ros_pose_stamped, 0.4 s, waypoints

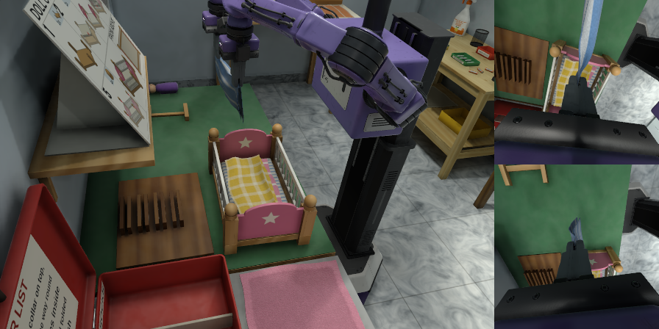R 462 -139 317, 0 0 -100, -100 -9 0, 3. L 447 48 316, 0 0 -100, -100 -8 0, 3. Base. Camera 663 963 793, -21 -74 -63, -97 23 5
right_pose: {position: {x: 0.4617, y: -0.1394, z: 0.3172}, orientation: {x: 0.737, y: -0.675, z: 0.001, w: 0.002}}
right_gripper: {position: 0.0026}
left_pose: {position: {x: 0.4465, y: 0.0482, z: 0.3162}, orientation: {x: -0.736, y: 0.677, z: -0.001, w: 0.003}}
left_gripper: {position: 0.0030}
base: {forward: 0.0000, left: 0.0000, turn_left: 0.000}

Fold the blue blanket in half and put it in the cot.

right_pose: {position: {x: 0.4661, y: -0.1419, z: 0.3148}, orientation: {x: 0.737, y: -0.676, z: -0.001, w: 0.003}}
right_gripper: {position: 0.0041}
left_pose: {position: {x: 0.4507, y: 0.0458, z: 0.3140}, orientation: {x: -0.736, y: 0.677, z: 0.003, w: 0.001}}
left_gripper: {position: 0.0000}
base: {forward: -0.0236, left: -0.0002, turn_left: 0.025}
